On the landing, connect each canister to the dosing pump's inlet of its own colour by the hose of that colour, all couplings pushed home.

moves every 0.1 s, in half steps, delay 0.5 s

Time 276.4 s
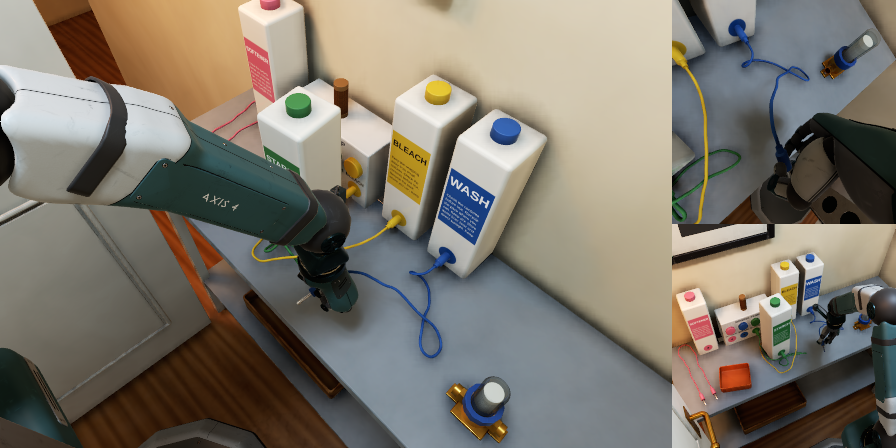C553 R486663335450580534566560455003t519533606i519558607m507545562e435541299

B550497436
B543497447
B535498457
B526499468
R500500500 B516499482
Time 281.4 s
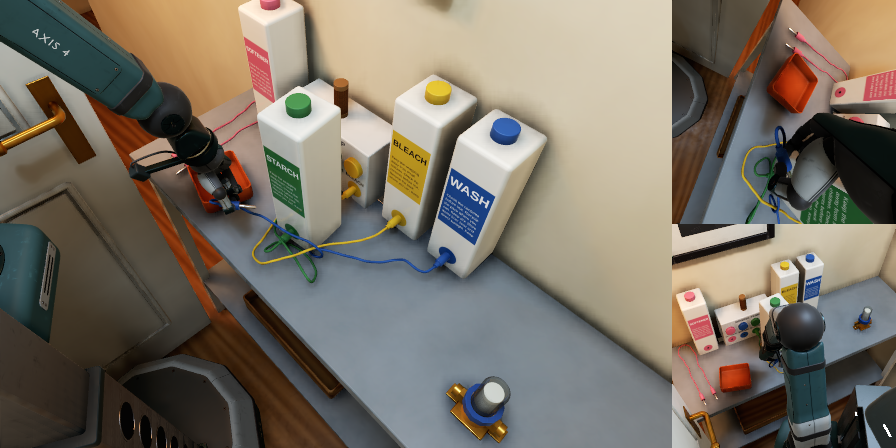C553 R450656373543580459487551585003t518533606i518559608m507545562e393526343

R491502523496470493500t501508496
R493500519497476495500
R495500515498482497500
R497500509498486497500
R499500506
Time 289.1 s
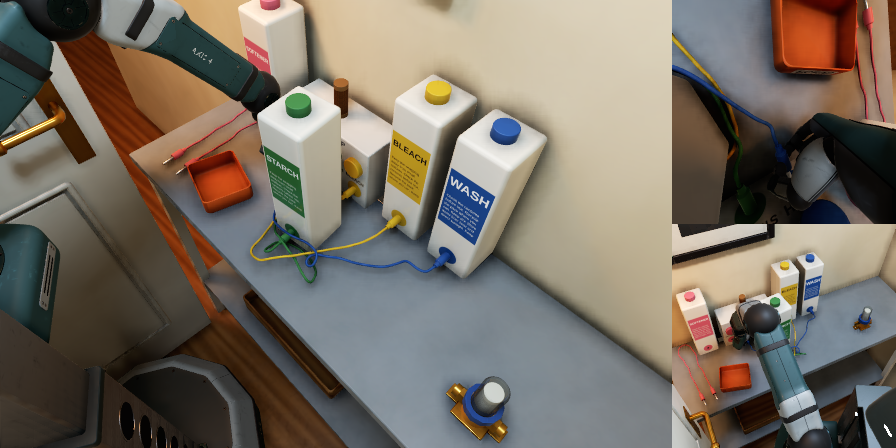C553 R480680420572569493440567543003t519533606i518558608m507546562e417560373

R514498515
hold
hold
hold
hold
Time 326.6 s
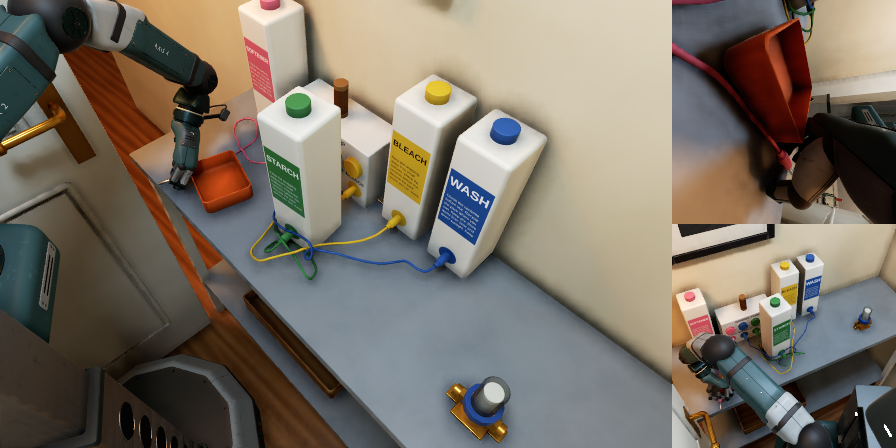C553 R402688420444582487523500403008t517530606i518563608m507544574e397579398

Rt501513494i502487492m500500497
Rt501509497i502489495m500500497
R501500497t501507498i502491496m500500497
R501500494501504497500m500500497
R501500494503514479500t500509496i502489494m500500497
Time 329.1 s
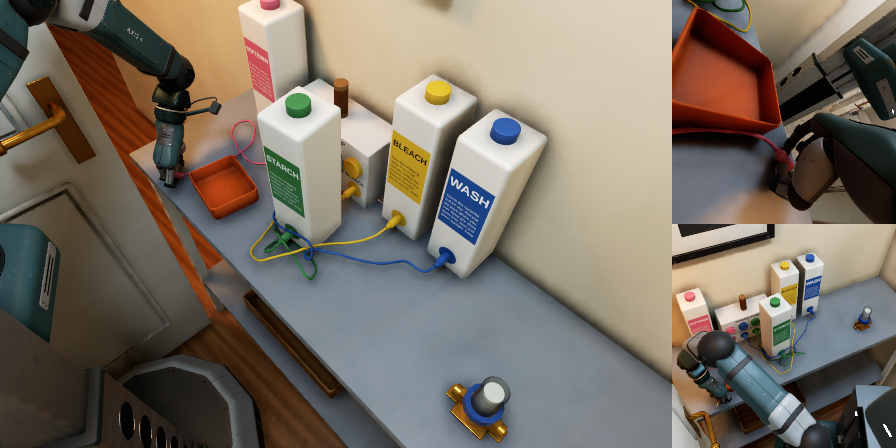C553 R403687421483599503485500401002t517534605i519559608m507545563e391567395

R506474517523456525500i501491494
R511480517526450526500
R513486516526448526500
R513490516525446524500
R514492517526446521500
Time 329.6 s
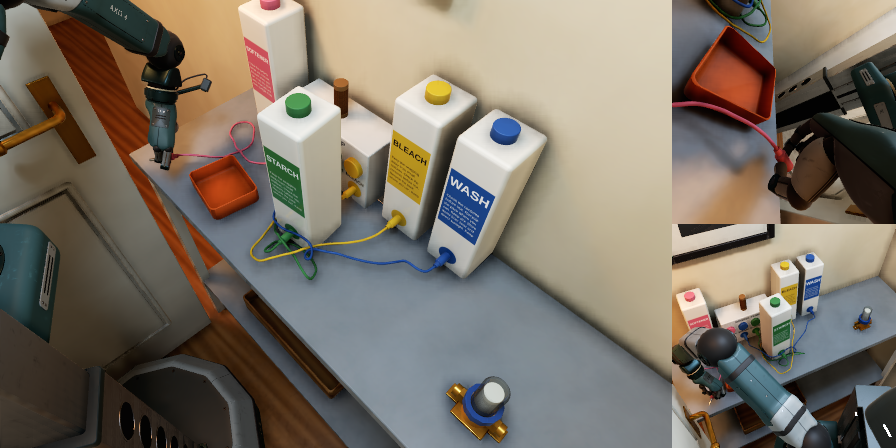C553 R400676426471595508506510401003t518534606i519559608m507545562e388559391

R515492516526446519500
R518494517526444519500
R518496517525442517500
R516496518523442514500
R516496518522442512500
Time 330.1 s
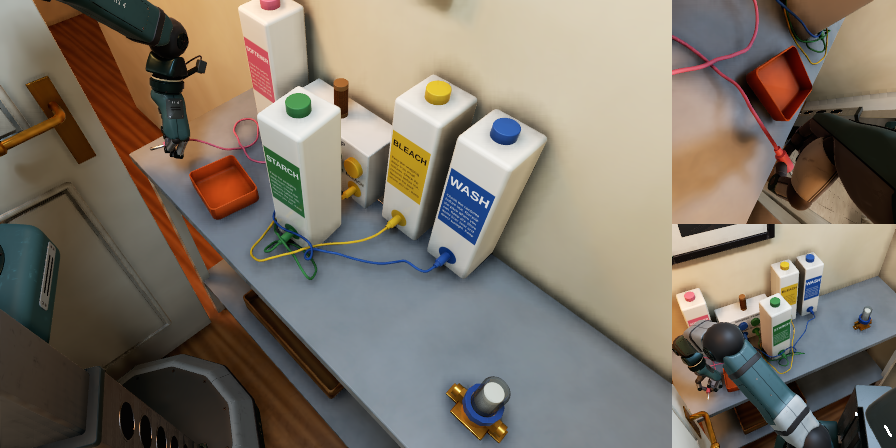C553 R402671430446584509542536417003t518534606i518559608m507545563e390554387

R518496517522442512500
R519498519521440510500
R519498519522440508500
R519498519520440506500
R520498516519440504500
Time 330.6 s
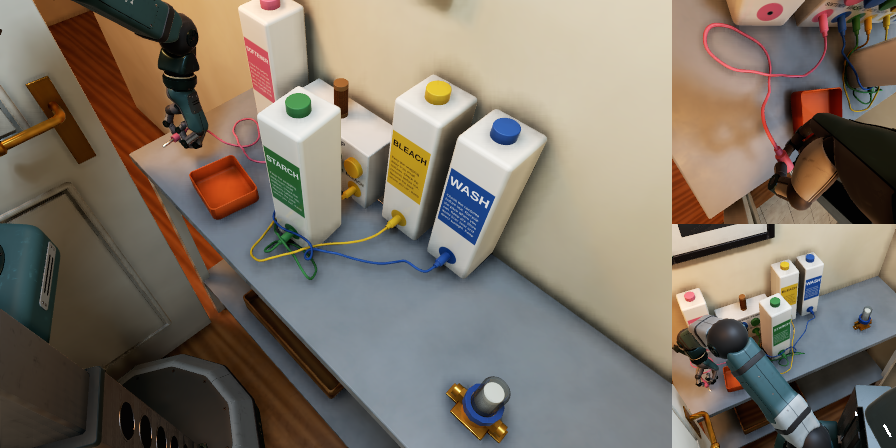C553 R406669434432573495567560457003t518534606i518559608m507545563e393553385

R520500516518438502500t500508497i502490494
R517500515517438501500t501510496i503488493
R514500515514442500500t501512495i503486491
R508500509509464499500t500508497i501490493m500500499
R505500504504486500500t500507498i499491494
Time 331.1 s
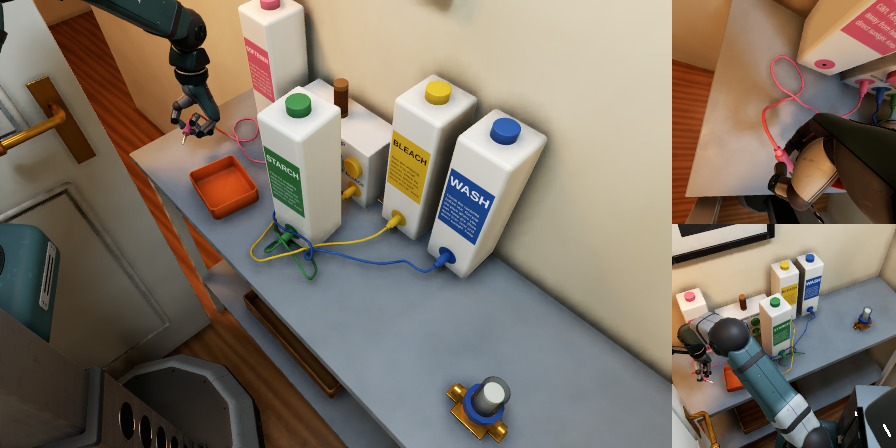C553 R410668438434570473572569504003t518534606i518559608m507545563e394554385

hold
hold
R503500505506476498500
R509500511512450497500
R513502513514438496500
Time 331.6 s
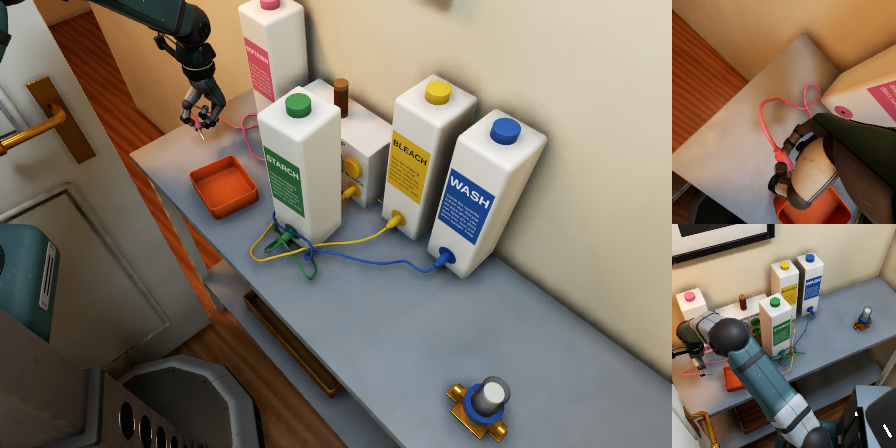C553 R415668441454575453555566550003t518534606i519559608m507545563e395555386

R512502511513438494500t501508496i502490494m500500501
R511504510512438492500t501511495i502488492
R510504508511438491500t501512494i503487491
R509506506511436491500t500508497i502490494
R508506505510438489500t500507497i502491494
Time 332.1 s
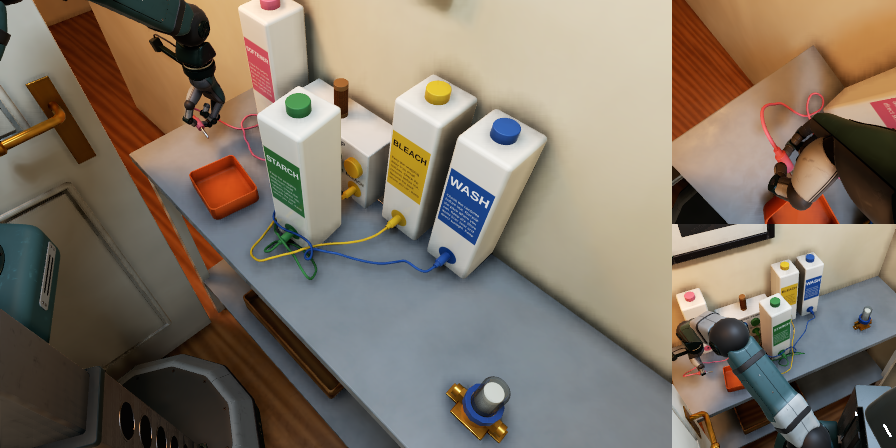C553 R417668442464578449545563563003t518533606i518559608m507545562e395555386

R507506503509440487500
R506508501509440487500
R506510501507442486500
R504510500507446486500
R506510501506452487500
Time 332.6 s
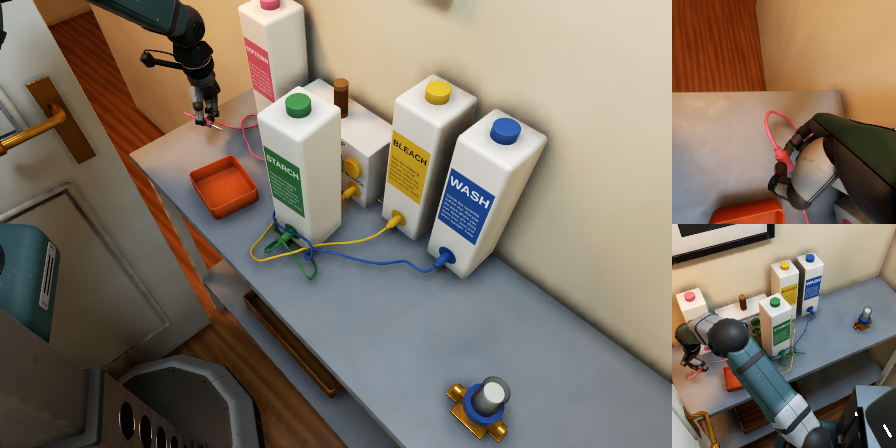C553 R421670444501585447506553584003t518534606i518559608m507545563e393554386

R507512500506456487500
R508514502504462488500
R509514503504466488500
R508516505502470489500
R510516505502474489500
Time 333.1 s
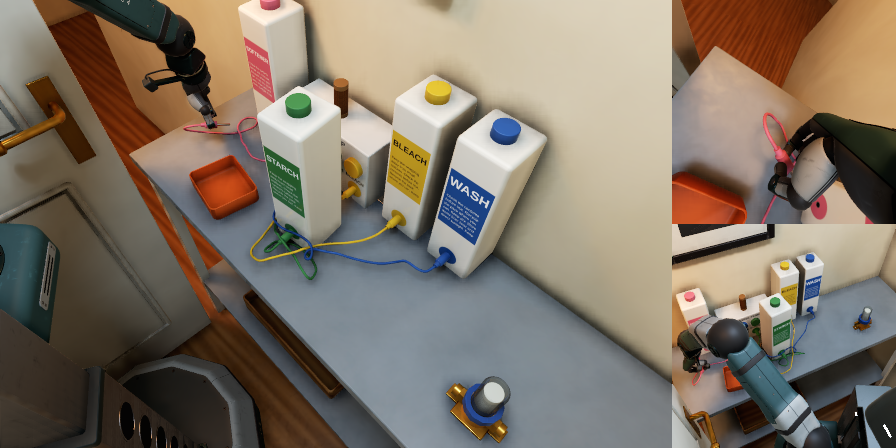C553 R424672445536586463467549581003t518534606i518559608m507545563e392552385

R513518509502478492500
R514518510501484494500
R511518510501490494500
R510512508
R506506506
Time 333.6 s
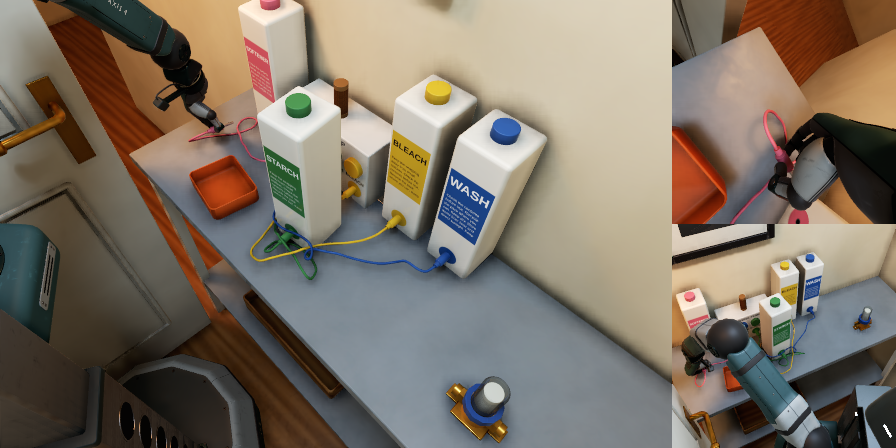C553 R427676447555582482447551568003t518534606i518559608m507545563e392552385

hold
hold
R499500498500500500500
hold
R500500500
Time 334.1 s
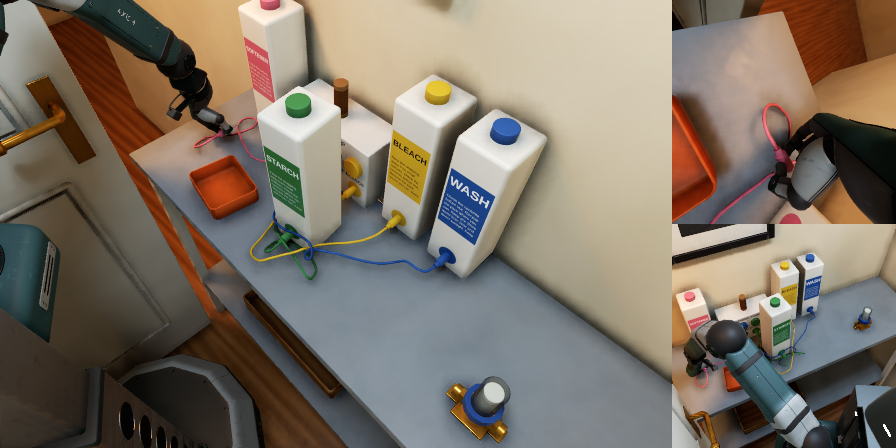C553 R430680449561579491441553561003t518534606i518559608m507545563e393556387

hold
hold
hold
R511500498
R521500496497500499500
R531500492
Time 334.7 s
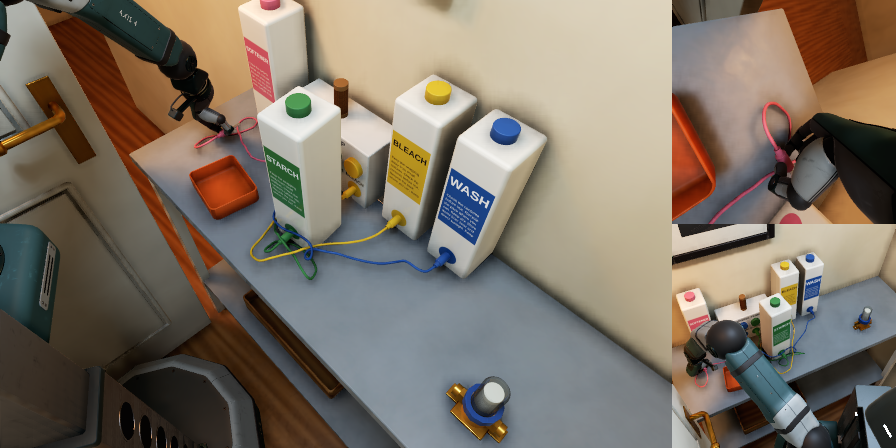C553 R431680450561578491441553561003t518534606i518559608m507545563e393556387

R537498491497500499500
R537498491497500499500
R533500493497498499500
R530500495
R526500495497500499500
R522500500
R517500504
